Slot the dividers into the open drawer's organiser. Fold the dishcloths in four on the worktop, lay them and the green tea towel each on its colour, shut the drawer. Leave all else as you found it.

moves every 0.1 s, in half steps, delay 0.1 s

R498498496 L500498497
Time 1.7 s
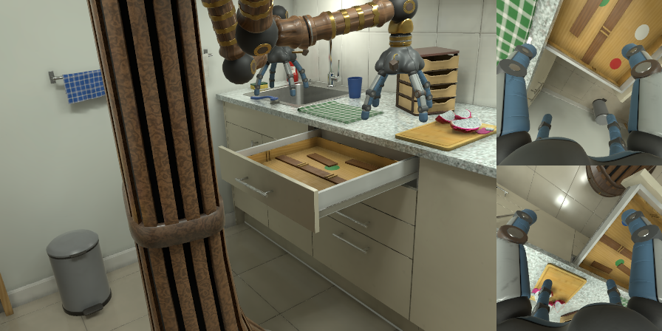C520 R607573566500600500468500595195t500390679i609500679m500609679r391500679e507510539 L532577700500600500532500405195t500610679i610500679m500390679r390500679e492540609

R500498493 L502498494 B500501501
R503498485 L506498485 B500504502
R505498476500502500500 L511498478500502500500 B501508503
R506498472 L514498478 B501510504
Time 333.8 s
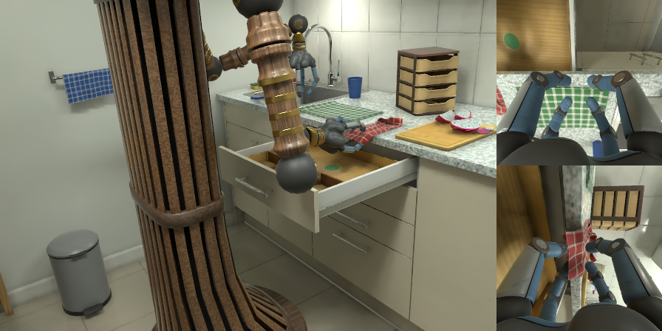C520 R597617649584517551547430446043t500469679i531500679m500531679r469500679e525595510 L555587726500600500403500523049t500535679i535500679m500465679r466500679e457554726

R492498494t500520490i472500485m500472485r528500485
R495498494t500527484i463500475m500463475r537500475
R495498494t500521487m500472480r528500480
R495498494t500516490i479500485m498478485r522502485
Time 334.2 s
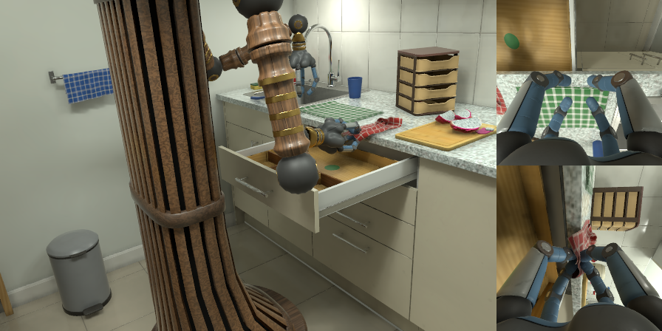C520 R596617649583517552548431446008t500484672i510500669m502512669r489498669e526595509 L555587726500600500403500523049t500535679i535500679m500465679r466500679e457554726

R495498494t500516490
R495498496i478500485
R495498496t500517489m497477484r522503484
R496498495i477500484r523503484
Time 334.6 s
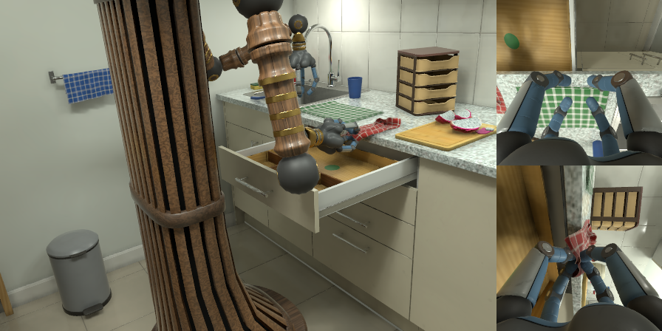C520 R595617648583517552548430446007t500485673i510500670m502511670r489497670e526595508 L555587726500600500403500523049t500535679i535500679m500465679r466500679e457554726

R496498495m498476484
R495498496t500518488i477500483
R494498495m498476483r524503483
Ri476500482m498475482
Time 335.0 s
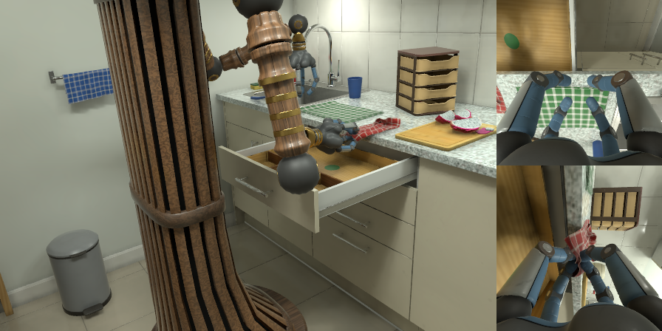C520 R594617648583517552548431446007t500484673i510500671m502511671r489497671e526594507 L555587726500600500403500523049t500535679i535500679m500465679r466500679e457554726

R496498495t500519487r524503482
R496500495
R496500495
hold
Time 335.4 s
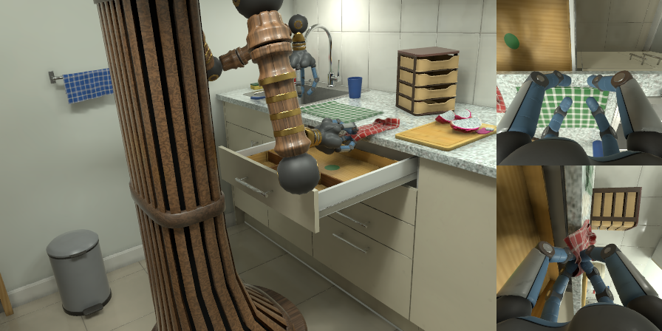C520 R593617647583517552548431446007t500484674i510500671m503511671r490497671e526594507 L555587726500600500403500523049t500535679i535500679m500465679r466500679e457554726

R500498497
hold
hold
R500494497499500502500
R501488498
